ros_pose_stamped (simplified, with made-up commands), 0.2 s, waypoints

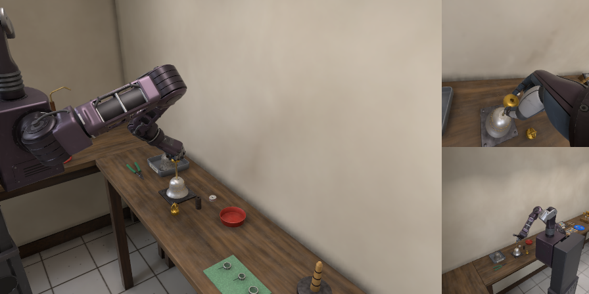R 495 -71 164, 26 24 -94, 68 -74 0, 16, tips 12 19 105, 13 58 105, 5 38 54, -8 36 48, -18 35 44. Base. Camera -146 -967 768, 62 64 -46, 72 -69 1
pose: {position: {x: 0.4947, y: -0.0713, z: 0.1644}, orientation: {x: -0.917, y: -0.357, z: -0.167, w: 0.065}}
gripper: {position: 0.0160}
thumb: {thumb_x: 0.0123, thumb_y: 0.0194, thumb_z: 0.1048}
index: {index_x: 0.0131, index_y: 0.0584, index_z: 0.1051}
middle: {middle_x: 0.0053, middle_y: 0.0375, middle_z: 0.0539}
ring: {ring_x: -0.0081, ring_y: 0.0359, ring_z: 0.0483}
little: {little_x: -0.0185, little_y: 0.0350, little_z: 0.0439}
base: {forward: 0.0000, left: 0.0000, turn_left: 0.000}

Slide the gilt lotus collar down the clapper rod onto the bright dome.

pose: {position: {x: 0.4950, y: -0.0704, z: 0.1597}, orientation: {x: -0.915, y: -0.362, z: -0.164, w: 0.067}}
gripper: {position: 0.0007}
thumb: {thumb_x: 0.0137, thumb_y: 0.0270, thumb_z: 0.1033}
index: {index_x: 0.0139, index_y: 0.0513, index_z: 0.1035}
middle: {middle_x: 0.0053, middle_y: 0.0377, middle_z: 0.0537}
little: {little_x: -0.0180, little_y: 0.0350, little_z: 0.0436}
base: {forward: -0.0001, left: -0.0003, turn_left: 0.000}
